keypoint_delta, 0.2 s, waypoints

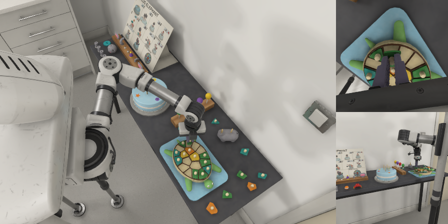R 105 967 506, 1 100 -1, 100 -1 9, 11. Base. Camera 1828, 0 83 56, 100 0 0

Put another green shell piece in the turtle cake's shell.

R498506500511500501489500499 B500500500
